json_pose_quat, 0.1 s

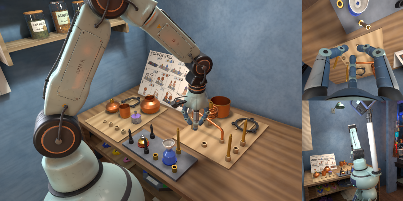R -180 -443 959, 3 -1 -100, 59 -81 3, 26, tips 0 -21 147, 18 11 147, -18 10 147. Base. Camera -579 149 1472, 64 -59 -49, -71 -70 -8
{"arm": {"position": [-0.180, -0.443, 0.959], "rotation": [0.010, 0.951, 0.309, 0.013], "gripper": 0.026, "thumb": [0.000, -0.021, 0.147], "index": [0.018, 0.011, 0.147], "middle": [-0.018, 0.010, 0.147]}, "base": [0.000, 0.000, 0.000]}

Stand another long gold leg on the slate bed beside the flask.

{"arm": {"position": [-0.222, -0.469, 0.961], "rotation": [0.007, 0.960, 0.280, 0.010]}}
